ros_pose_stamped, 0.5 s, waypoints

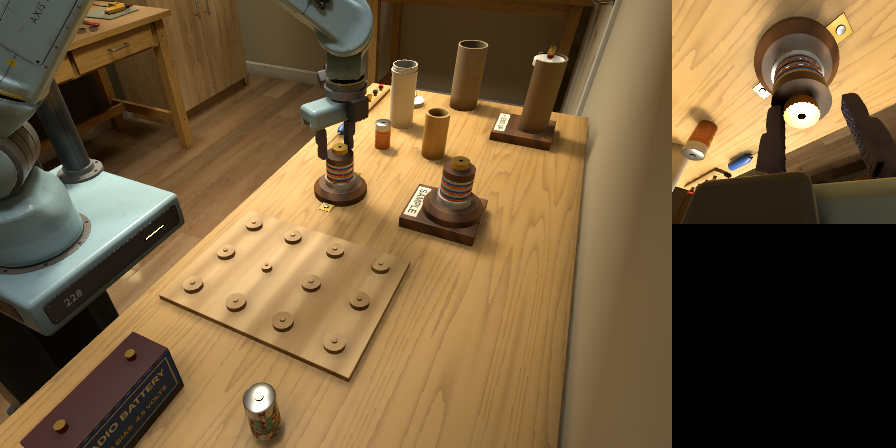R 491 343 98, 0 1 -100, -47 -88 -1, 45. Camera 785 -280 473, -35 69 -63, 90 44 -2
pose: {position: {x: 0.4914, y: 0.3427, z: 0.0982}, orientation: {x: -0.970, y: 0.244, z: 0.001, w: 0.006}}
gripper: {position: 0.0448}

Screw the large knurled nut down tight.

pose: {position: {x: 0.4846, y: 0.3456, z: 0.1573}, orientation: {x: -0.969, y: 0.246, z: 0.000, w: 0.007}}
gripper: {position: 0.0718}
